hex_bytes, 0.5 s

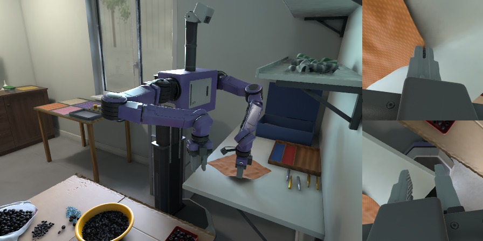R 82 490 807, 0 100 0, -97 0 -24, 33. L 298 601 929, 2 99 13, -31 13 -94, 2. Base. Camera 651, 1 33 94, 100 -2 0

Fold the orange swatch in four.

541740A277E47F488EA508E8A178D27998046A3FFF800800800
